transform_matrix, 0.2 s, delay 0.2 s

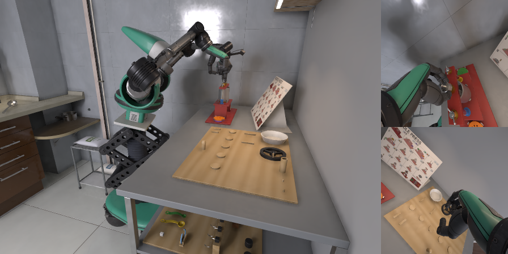R 472 -235 327, 5 0 -100, 100 1 5, 17, tips 17 24 106, 17 70 108, 6 43 74, -10 40 66, -21 39 59. L 539 170 253, 1 0 -100, 3 -100 0, 22, tips 16 -28 124, 23 -65 125, 6 -64 125, -10 -40 65, -22 -39 59. Base. Camera 387 -1264 447, -5 94 -35, 100 5 0
right matrix: -0.011 0.998 0.054 0.472 1.000 0.011 0.000 -0.235 -0.001 0.054 -0.999 0.327; gripper: 0.017; thumb: 0.017 0.024 0.106; index: 0.017 0.070 0.108; middle: 0.006 0.043 0.074; ring: -0.010 0.040 0.066; little: -0.021 0.039 0.059
left matrix: 1.000 0.028 0.008 0.539 0.028 -1.000 0.002 0.170 0.009 -0.002 -1.000 0.253; gripper: 0.022; thumb: 0.016 -0.028 0.124; index: 0.023 -0.065 0.125; middle: 0.006 -0.064 0.125; ring: -0.010 -0.040 0.065; little: -0.022 -0.039 0.059
base: 0.000 0.000 0.000

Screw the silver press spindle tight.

right matrix: -0.011 0.998 0.056 0.471 1.000 0.011 -0.001 -0.235 -0.001 0.056 -0.998 0.327; index: 0.017 0.069 0.108
left matrix: 0.689 -0.725 0.005 0.539 -0.725 -0.689 -0.002 0.171 0.004 -0.002 -1.000 0.253; gripper: 0.006; thumb: 0.016 -0.047 0.118; index: 0.022 -0.057 0.122; middle: 0.005 -0.054 0.121; ring: -0.010 -0.040 0.061; little: -0.021 -0.040 0.055
